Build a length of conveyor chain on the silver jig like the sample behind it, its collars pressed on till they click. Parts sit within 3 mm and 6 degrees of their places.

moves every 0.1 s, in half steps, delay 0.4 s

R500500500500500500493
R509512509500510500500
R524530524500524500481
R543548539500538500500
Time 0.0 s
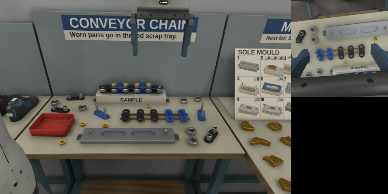C530 R510533361500600500400500499110e456477285

R557560552500550500485
R562568558500558500500
R564570561500558500500
R564568559502558498500
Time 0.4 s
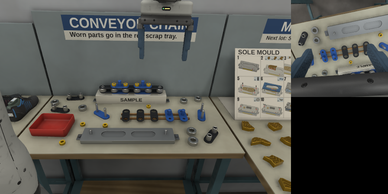C530 R513537365500600500401500511092e458477288

R564568559502558498500
R564568559500558500500
R564570559500558500500
R564572559502560498500
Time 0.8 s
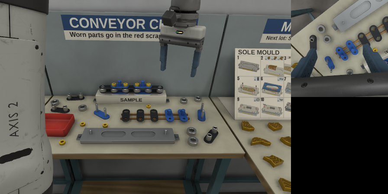C530 R526552377499600499414500551082e469480302

R562572556502560498500
R560574554500558498500
R558576554500558500500
R556578554502558500500
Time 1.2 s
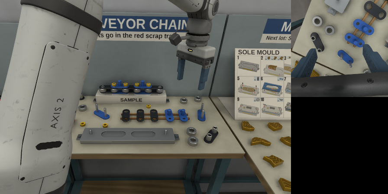C530 R539565388499600499440500580082e483487317

R555580550502558498500
R545572541500550498500
R532556530500538498500
R519534517502524500500
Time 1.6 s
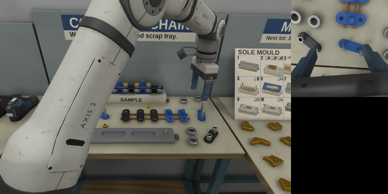C530 R552581401500600499481501598082e495499331

R508512507502510500500
hold
hold
R500500500
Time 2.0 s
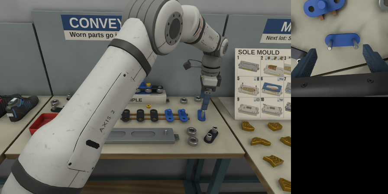C530 R562598410500600499520501598082e505512341

R500500500
R500504500
R500518502
R502534502500498500500
R502544502
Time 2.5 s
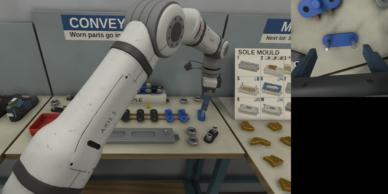C530 R563599411500600500523500597082e506514342

R502542500500500500478
R500528500
R500514500
hold
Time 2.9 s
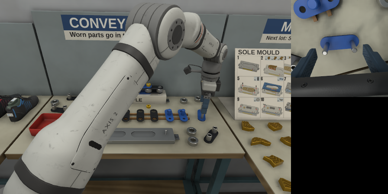C530 R563604411500600500522500598082e506515343

hold
hold
hold
hold
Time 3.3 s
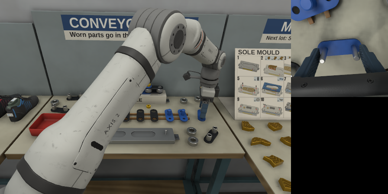C530 R563609411500600500522500598070e507517344

R494474496500486498500
R487448491500470500500
R461434477500452500500
R436440466500438500500
R419454456500432500500
R413470452500432500500
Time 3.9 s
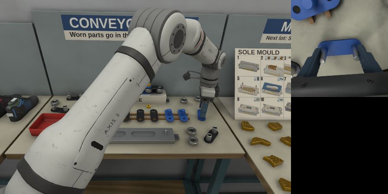C530 R563608411500600500518500598063e507516344

R411484450498432502500
R407490448498432502500
R409496448498432500500
R409500450500432500500
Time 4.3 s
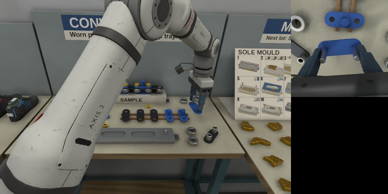C530 R550595404501600501475500597063e497503336

R409506450500432502500
R409510450500432502500
R411514450498432500500
R415516452498434500500
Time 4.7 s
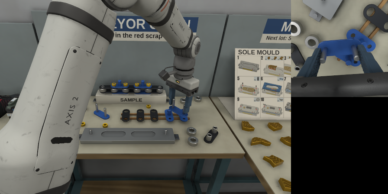C530 R533593394500600500435500576063e484491325

R431516461500446500500
R450512472500460502500
R473506486500478502500
R492502495
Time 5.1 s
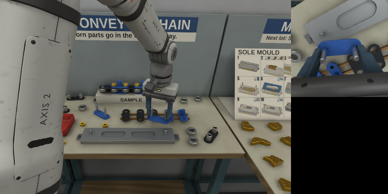C530 R511596382500600500404500528063e473484315

hold
hold
R504508498
R506520498500502500500
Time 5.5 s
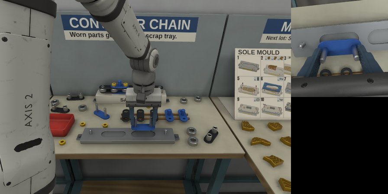C530 R500598375500600500400500497063e468482310

R504526498
R500526500
R500522500
R500520500
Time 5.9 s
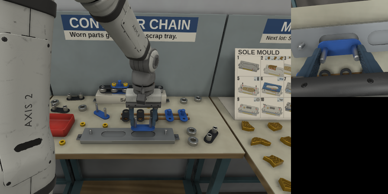C530 R500599375500600500400500497063e469482310

hold
R502508500
hold
hold
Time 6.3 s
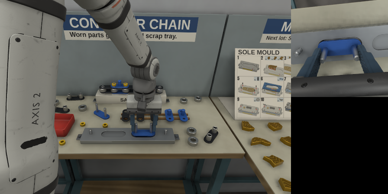C530 R500605375500600500400500498063e470483314

R500498500
hold
hold
hold
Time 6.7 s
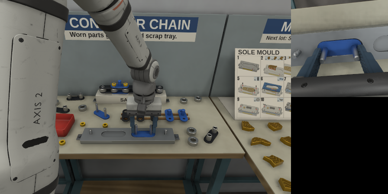C530 R500606375500600500400500498063e471483314

R500500500500500500510
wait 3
R500490500
R500468500
R496444504500504500500
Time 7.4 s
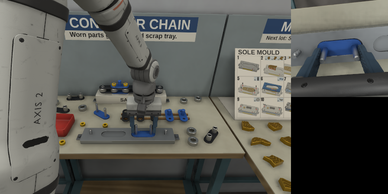C530 R500606375500600500400500498069e471483314

R481432515500510500500
R460440529500518500503
R437470548498528500500
R422496561500534500508
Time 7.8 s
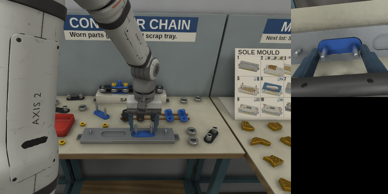C530 R500603375500600500400500498073e470483312

R415510564500534500500
R416514562500534500500
R416518562500534502500
R417522564502534502500
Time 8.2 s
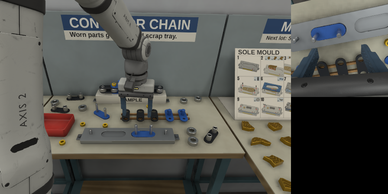C530 R494592379500600500400500508076e465481309

R418522562502534500500
R424518557502532500500
R439514546500526502500
R460510531500518502500
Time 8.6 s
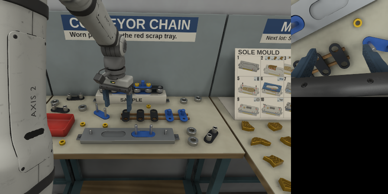C530 R474595395501600499407501537081e461484319

R483506515
hold
hold
hold
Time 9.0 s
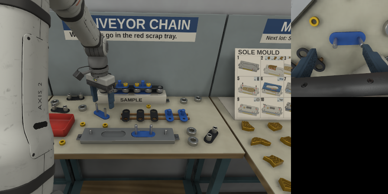C530 R459598406501600500417501555081e456488329

R498516498502500500500
R498532496
R498540496
R498538500500498500478
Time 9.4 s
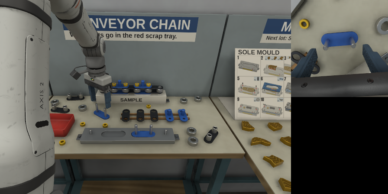C530 R455599408500600499420500560081e456489331

R500528500
R500514500
hold
hold
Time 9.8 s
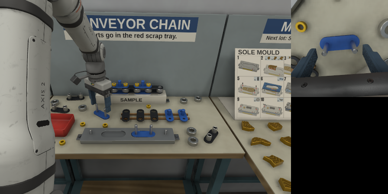C530 R455605408500600500420500560081e455490333

hold
hold
hold
R502476494500492500500
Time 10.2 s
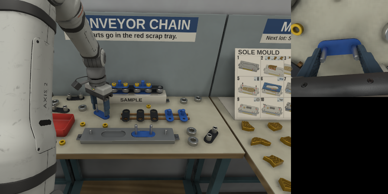C530 R455609408500600500420500559064e455492336

R507454484500482500500
R523446457500470500500
R537454432500460500500
R546470417500456500500
R548486413498456500500
R548500413498456500500
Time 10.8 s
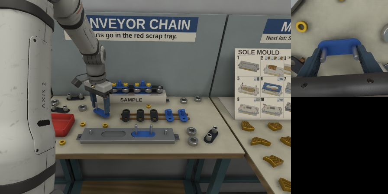C530 R456604407500600500416500554063e456490332

R546508415500458498500
R537510428500464498500
R526508450498474500500
R514504477498488500500
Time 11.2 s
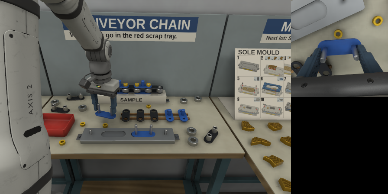C530 R463598392500600501404499529063e458483316

R505502492
hold
R500500500500500500500
R500500500
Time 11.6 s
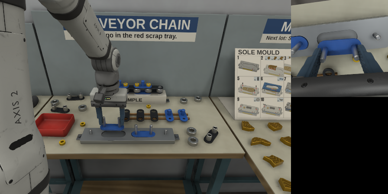C530 R473600375500600500400500498063e460480306

R500510500
R500522500500498500500
R500528500
R500524498
R500512498
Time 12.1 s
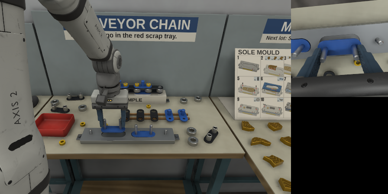C530 R473600374500600500400500497063e460480306

hold
hold
R500500500500500500510
hold
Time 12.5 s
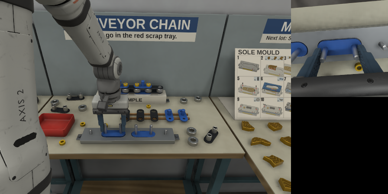C530 R473605374500600500400500496063e461481309

hold
hold
R500496500
R500472500
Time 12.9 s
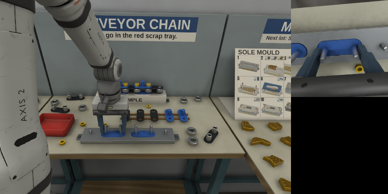C530 R473606374500600500400500496070e461481310

R498446502
R487424507500502500500
R473420516500504500500
R448446534500506500500
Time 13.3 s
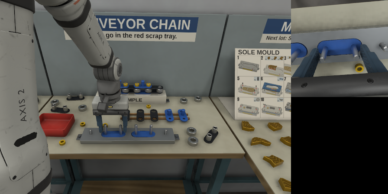C530 R473605374500600500400500496073e461481310

R422480549500506500509
R410504558498506500500
R410514558500506500516
R412522556500508502500
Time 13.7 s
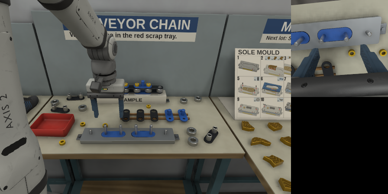C530 R469589377500600501400500498073e458479301

R412526556500508502500
R410528556502506502500
R410528556502506500500
R412530554500508500500
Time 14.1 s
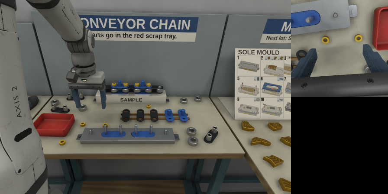C530 R450590388501600500400501503086e455481309

R414532556500508502500
R414530554502506502500
R418528553502506502500
R431524543500506500500
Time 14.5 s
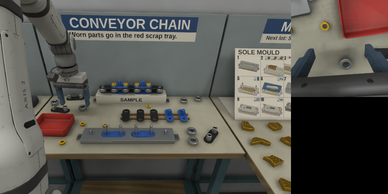C530 R431596400501600500400501508089e448485323

R452516531500504500500
R475506516
hold
R500500500
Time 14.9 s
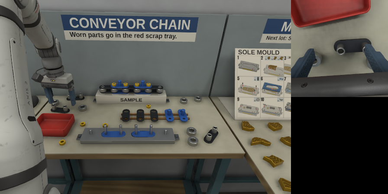C530 R413602412500600500401500514089e439493336

hold
R500502498
R500512498
R500522498502500502500
R500530500
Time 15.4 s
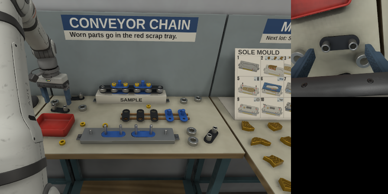C530 R408604415500600500401500515089e435497340

R500530500500500500478
R500520500
R500510500
hold
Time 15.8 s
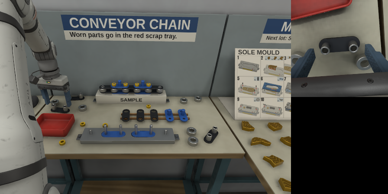C530 R408606415500600500401500515089e435498341

R500502500
hold
hold
hold
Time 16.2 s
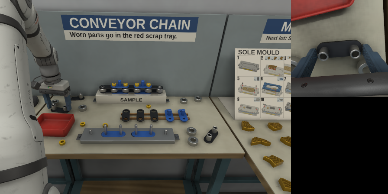C530 R408611415500600500401500515081e434499343

hold
R502478496
R509452493500498500500
R525434480500494500500
R545430465500494500500
R559440452500494500500
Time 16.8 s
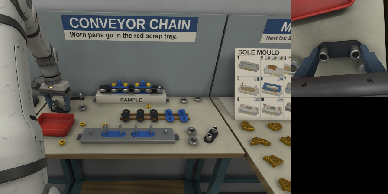C530 R408611414500600500401500515071e434499343

R570456445500494500500
R574472441500494500500
R576482439498492498500
R578488437498492498500
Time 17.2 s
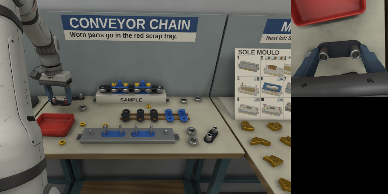C530 R415597409500600501401499511071e439493334

R578494437500494500500
R578498437500494500500
R578500437498494498500
R576504439498494498500
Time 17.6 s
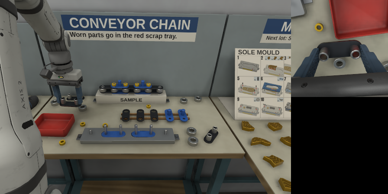C530 R429592398499600501400499506071e447485320

R572506441500492498500
R559506452
R542504467498496500500
R523502486498498500500
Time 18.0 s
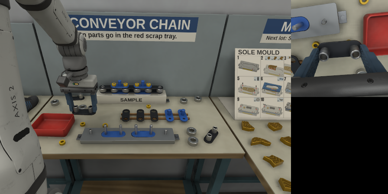C530 R448592383500600500400500501071e453480308

hold
hold
R498500500
R500502500
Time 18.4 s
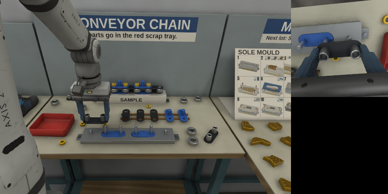C530 R460593373499600500400499497071e456479300

R500512500
R500524500500502500500
R500532500
R500534500
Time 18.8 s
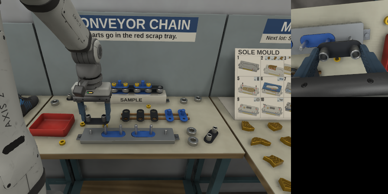C530 R460593373500600500400500497071e456478299

R500532500
R500532500
R500530500
R500526500
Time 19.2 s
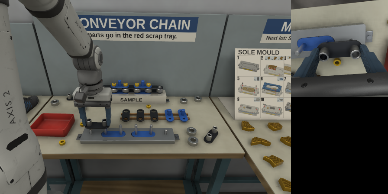C530 R460599373500600500400500498071e456479303

R500514500
hold
hold
R500500500500500500510
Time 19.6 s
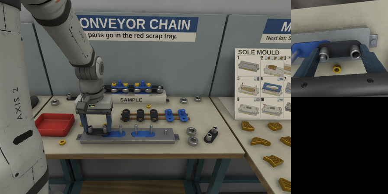C530 R460606373500600500400500498071e457480308

hold
hold
hold
R500486500
R500462500
